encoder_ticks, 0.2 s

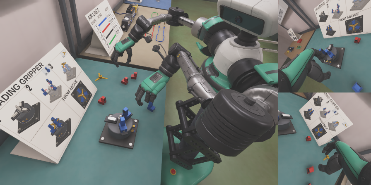R joints 92 60 -80 118 -112 65 -141, 505 -143 158, 1 1 -100, 92 38 2, 41, tips 15 19 125, 24 75 125, 6 75 125, -10 40 66, -22 39 60. L joints 119 39 -103 134 74 -103 127, 386 109 166, 1 1 -100, -81 -59 -1, 41, tips 15 -19 124, 24 -75 125, 7 -75 126, -10 -40 66, -21 -39 60. Torso joints 256. Base. Camera 461 548 634, -7 -71 -70, -99 0 10
3091,2731,1136,3392,771,2792,446,41,15,19,125,24,75,125,6,75,125,-10,40,66,-22,39,60,3401,2491,879,3570,2892,877,3491,41,15,-19,124,24,-75,125,7,-75,126,-10,-40,66,-21,-39,60,256,0,0,2048

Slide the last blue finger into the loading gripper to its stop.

3081,2806,1140,3379,815,2758,357,41,15,19,125,24,74,125,6,75,125,-10,40,66,-21,39,60,3416,2342,821,3535,2959,891,3685,41,15,-19,124,24,-75,125,7,-76,126,-10,-40,66,-21,-39,59,255,0,0,2048
